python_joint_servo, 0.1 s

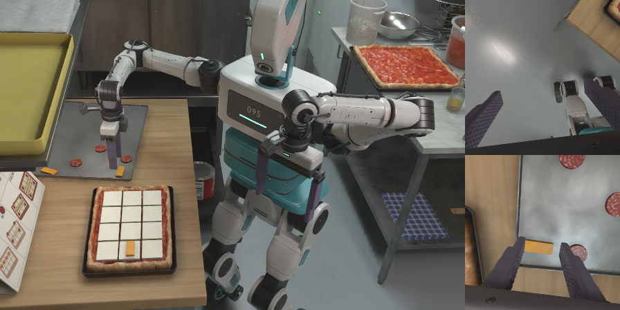R joints 77 83 -73 120 90 -94 90, 360 -384 53, 0 0 -100, -80 -60 0, 54. L joints -25 135 49 94 132 -99 36, 406 287 304, 0 0 -100, 0 -100 0, 128. Torso joints 325. Base. Camera 1241 739 1114, -65 -48 -59, -63 77 7
right.servo_j([1.336, 1.445, -1.278, 2.087, 1.577, -1.635, 1.565])
right.gripper.move(0.054)
left.servo_j([-0.436, 2.363, 0.850, 1.643, 2.297, -1.723, 0.632])
left.gripper.move(0.128)
torso.move(0.325)
base.move(0.000, 0.000, 0.000)

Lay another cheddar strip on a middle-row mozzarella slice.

right.servo_j([1.365, 1.431, -1.333, 2.123, 1.566, -1.613, 1.615])
right.gripper.move(0.014)
left.servo_j([-0.437, 2.361, 0.849, 1.647, 2.296, -1.720, 0.634])
torso.move(0.326)
